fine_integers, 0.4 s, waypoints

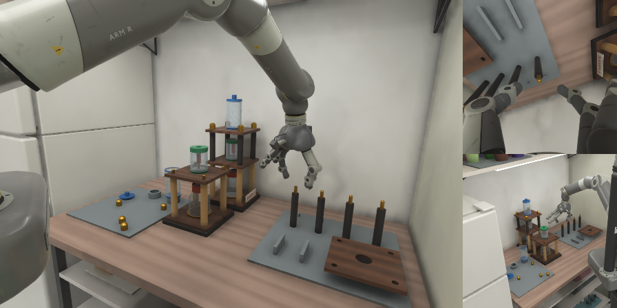R 800 98 178, 21 7 -98, -1 100 7, 69, tips 0 -47 176, 30 125 157, 0 45 178, -30 124 157. Base. Camera 187 -419 417, 56 80 -21, 82 -57 2
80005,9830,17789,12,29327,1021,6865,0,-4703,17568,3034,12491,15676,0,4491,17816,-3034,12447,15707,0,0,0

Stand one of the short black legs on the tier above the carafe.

80007,9805,16098,16,29335,1024,5289,0,-3881,17573,3034,12569,15655,0,3640,17819,-3034,12451,15705,-1,0,4
